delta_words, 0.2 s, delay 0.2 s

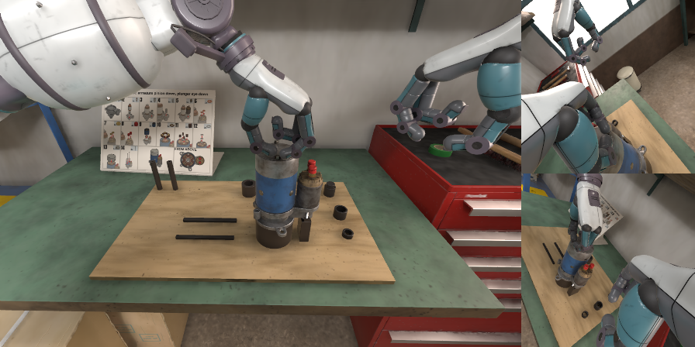R 249 136 306, 0 100 0, -52 0 86, 12, tips 24 36 134, 26 81 136, 9 54 93. L 32 191 375, 0 100 2, -100 0 8, 0, tips 24 -46 132, 27 -70 136, 9 -54 83. Base. Camera 434, 0 52 86, 100 0 0

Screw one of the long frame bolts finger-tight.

R up 1 tipaway 0 open 1t500500500i500500500m500500500 L right 1 down 1 near 2 tipnear 1 cw 31 tipleft 1t501496498i501507496m500500496 B500500500
